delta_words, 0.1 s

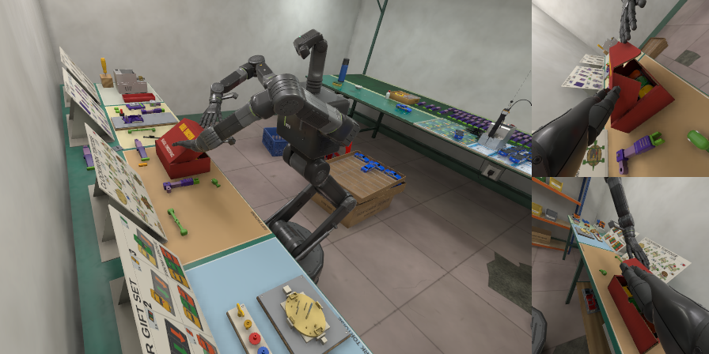R -173 596 1296, 15 92 -36, -16 -34 -93, 29, tips 56 104 74, 27 143 97, 4 154 102, -17 145 98, -40 122 85. L -233 614 993, -27 96 2, 57 17 -81, 29, tips 55 -104 74, 27 -144 96, 4 -153 102, -18 -145 97, -40 -123 85. Base. Camera 720, 7 54 84, 99 -12 0

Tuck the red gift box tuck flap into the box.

R right 1 down 9 near 2 ccw 1 tipright 1 close 1t499500500i501500500r499499500l500500500 L right 2 down 2 away 3 tipnear 1 close 1i501504504m500500501r500500500l501500500 B500500500
